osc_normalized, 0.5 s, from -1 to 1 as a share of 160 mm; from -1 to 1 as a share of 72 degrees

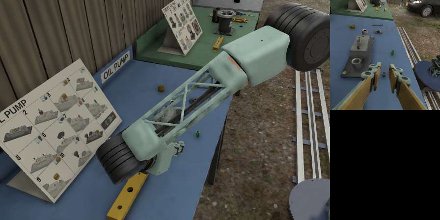R 781 425 68, -11 -81 -58, -99 13 0, 25. Camera 582 1038 700, 28 -75 -60, -94 -35 -1

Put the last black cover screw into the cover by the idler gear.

[-0.006, -0.015, -0.051, 0.003, 0.004, -0.011, 0.72]
